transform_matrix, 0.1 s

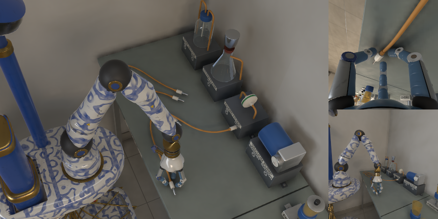R 357 -181 17, -7 -29 -96, 100 -9 -4, 31, tips 0 -25 146, 18 11 145, -22 12 146. Base. Camera 9 -750 1440, 26 51 -82, 91 -40 4
matrix: 0.071 0.995 -0.067 0.357 0.954 -0.088 -0.287 -0.181 -0.291 -0.043 -0.956 0.017; gripper: 0.031; thumb: 0.000 -0.025 0.146; index: 0.018 0.011 0.145; middle: -0.022 0.012 0.146
base: 0.000 0.000 0.000

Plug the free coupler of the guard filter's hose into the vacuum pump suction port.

matrix: 0.070 0.995 -0.068 0.355 0.954 -0.087 -0.288 -0.184 -0.292 -0.045 -0.955 0.012; gripper: 0.028; thumb: 0.000 -0.021 0.146; index: 0.017 0.010 0.147; middle: -0.018 0.010 0.146
